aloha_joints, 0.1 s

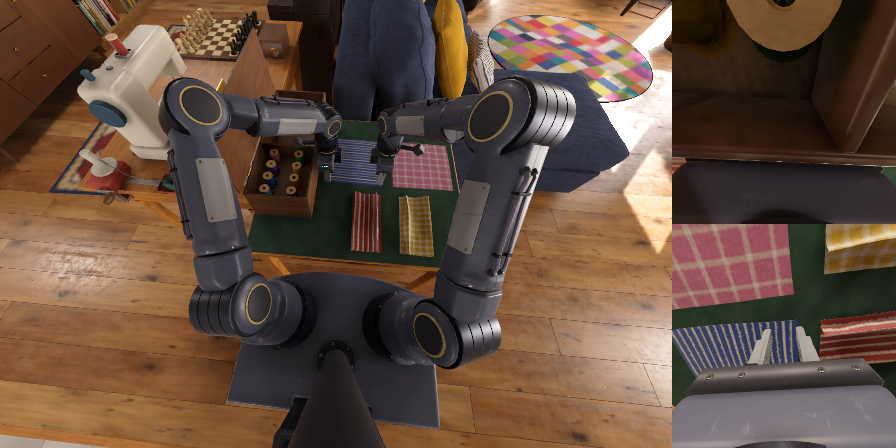R joints -17 50 -5 84 -20 52 -62, 530 -96 28, 0 0 -100, -100 2 0, 34. L joints 3 56 28 83 -49 62 -45, 534 84 16, 0 0 -100, 100 -1 0, 34. Torso joints 404. Base. Head 6 64. Camera 35 6 656, 43 4 -90, 10 -99 0
[0.054, 0.971, 0.483, 1.454, -0.860, 1.074, -0.784, 0.31, -0.294, 0.873, -0.090, 1.473, -0.348, 0.912, -1.090, 0.31, 0.404, 0.000, 0.000, 0.000, 0.101, 1.122]

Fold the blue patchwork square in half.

[0.054, 0.971, 0.483, 1.454, -0.860, 1.073, -0.784, 0.31, -0.288, 0.893, -0.093, 1.476, -0.352, 0.884, -1.084, 0.31, 0.404, 0.000, 0.000, 0.000, 0.101, 1.122]
